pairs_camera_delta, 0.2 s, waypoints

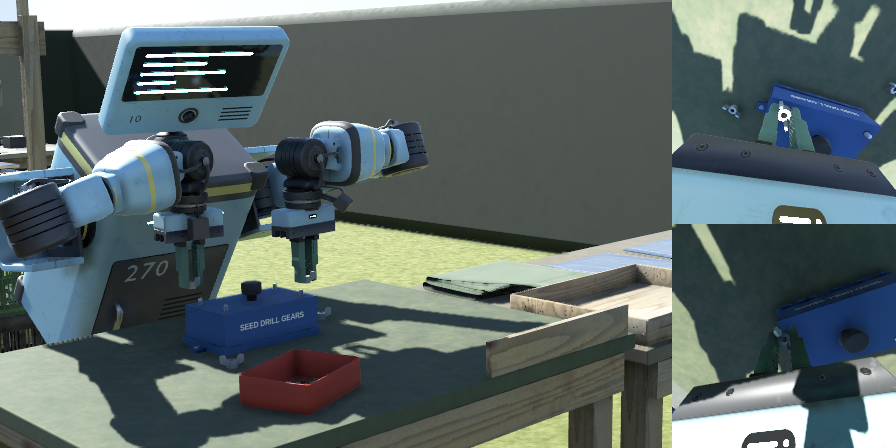R -251 97 1894, 2 99 16, 81 -11 57, 16. L -54 90 1935, 3 99 15, -71 13 -69, 16. Base. Camera 490, -2 -99 -15

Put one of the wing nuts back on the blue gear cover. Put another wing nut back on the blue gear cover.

R: position x=+6 y=+5 z=+12 rotation rx=-0.2 ry=-12.0 rz=-2.0 grip=-16 | L: position x=-3 y=+5 z=+1 rotation rx=+0.1 ry=+1.7 rz=+0.3 grip=-15
